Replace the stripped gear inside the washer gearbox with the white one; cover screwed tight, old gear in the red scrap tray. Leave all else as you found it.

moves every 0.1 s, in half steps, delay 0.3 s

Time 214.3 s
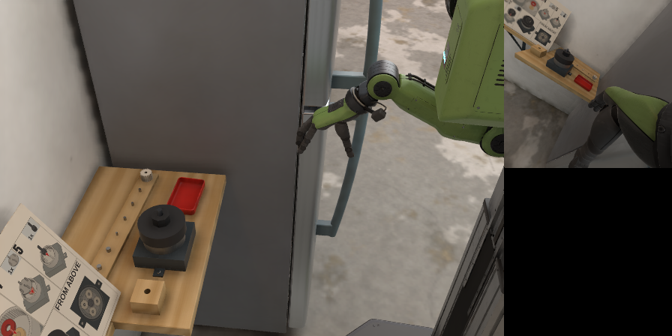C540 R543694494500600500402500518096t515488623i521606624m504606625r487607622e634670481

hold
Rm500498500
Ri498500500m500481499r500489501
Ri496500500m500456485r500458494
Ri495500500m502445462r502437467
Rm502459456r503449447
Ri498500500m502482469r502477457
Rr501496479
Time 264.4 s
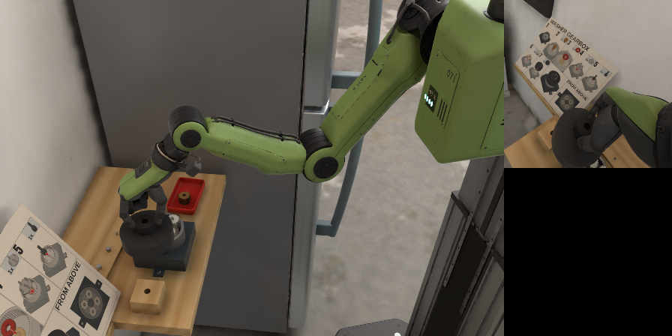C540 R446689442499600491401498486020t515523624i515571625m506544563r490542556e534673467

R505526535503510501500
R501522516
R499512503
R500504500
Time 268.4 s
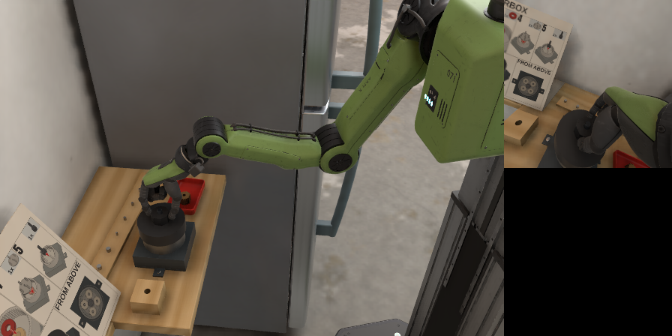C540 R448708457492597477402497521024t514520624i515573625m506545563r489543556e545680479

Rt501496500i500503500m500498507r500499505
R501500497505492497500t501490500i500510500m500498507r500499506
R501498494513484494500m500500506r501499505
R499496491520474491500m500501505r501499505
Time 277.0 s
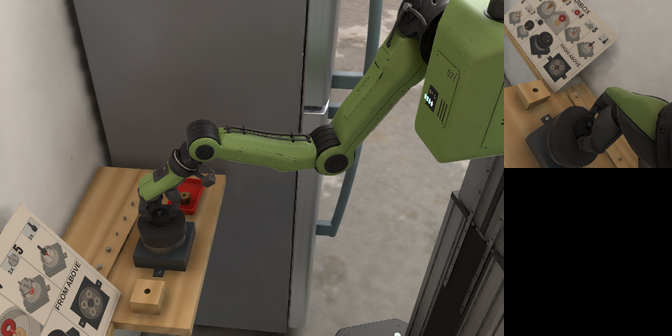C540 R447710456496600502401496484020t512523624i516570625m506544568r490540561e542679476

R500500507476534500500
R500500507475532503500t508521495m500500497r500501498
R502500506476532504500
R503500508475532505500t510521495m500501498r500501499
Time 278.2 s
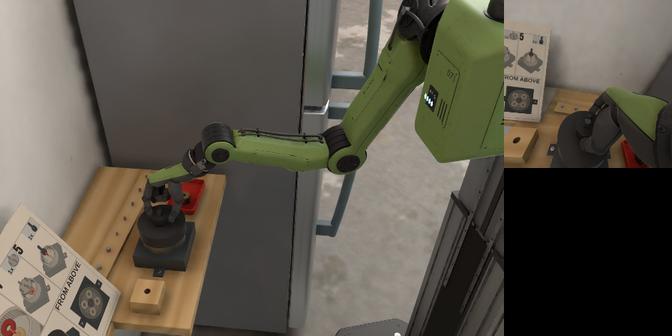C540 R448710456482591463408497539020t510523624i517571625m506545563r490543556e550683481

hold
R499500506500502500500t512516497i500484496
Rt504505499i499494499
Rt500499500i500501500
Rt500498500i500502500
Rt501497500i501503500
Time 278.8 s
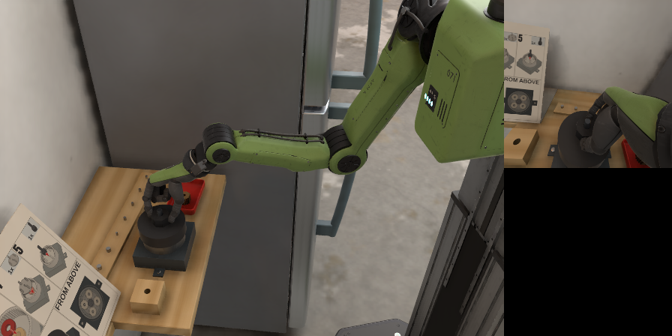C540 R448710456481591463408497539022t509522623i516572626m506545563r490543555e550683481

Rt500496500i500504500
Rt503493501i500506500m500499505r500498504
Rt504495501i499504500m500498507r500497506
Rm500499509r500498508
Rt503500500i499501500m500500506
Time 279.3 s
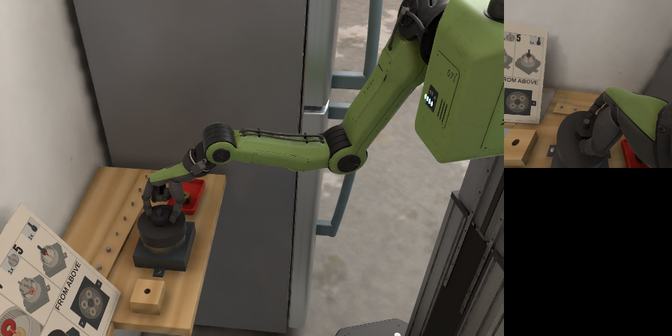C540 R448710457481591463408497540027t510518624i517576626m506545563r490543555e550683481

R500498500t502497500i499504500m500501504r500500504
R500486500t501490500i499510500m500501502
R500470500r500500502
R499444498506496498500m500500501
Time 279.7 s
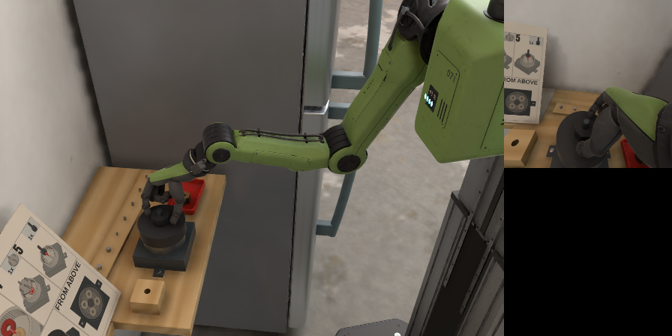C540 R448710457481591463408497540032t514514624i516579626m506543572r490541564e550683481

R498426497513488498500
R498428494528470495500
R497442492542454490500
R496456491546446490500
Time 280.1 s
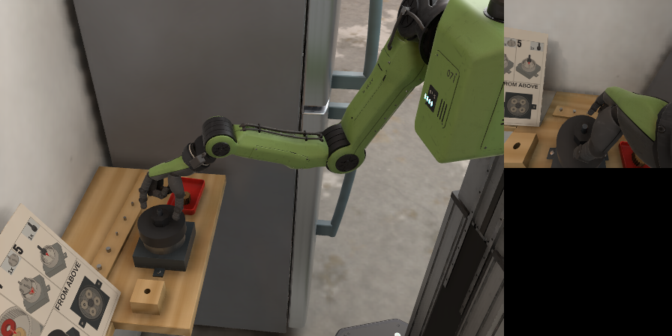C540 R447702457482592465408497538046t515505624i515588626m506544574r490540566e547681481

R496468491543448492500
R498480494530460494500
R499486496519474496500
hold
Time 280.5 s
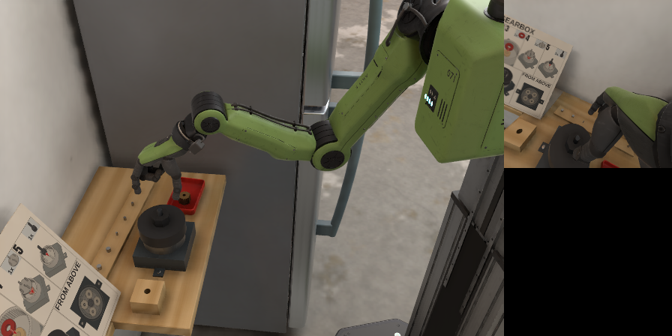C540 R447691457494599488400495506047t515504624i515589626m506544574r490541566e538676477

hold
R502502499500500500500
hold
hold
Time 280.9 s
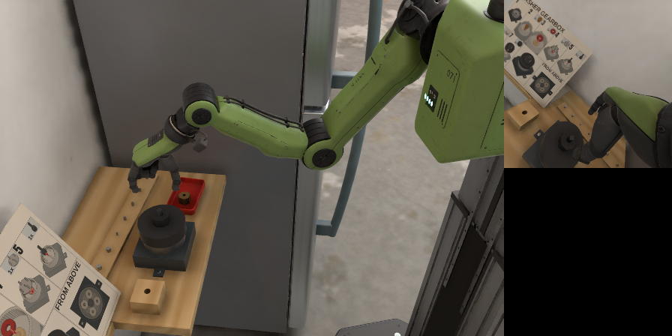C540 R447689457497600500401497490047t515504624i515589626m506544574r490541566e535675475

hold
hold
hold
hold
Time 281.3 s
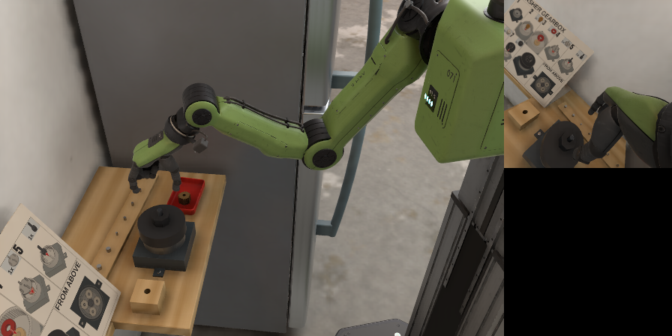C540 R447689456497600500401497489047t515504624i515589626m506544574r490541566e536675475

hold
hold
hold
hold
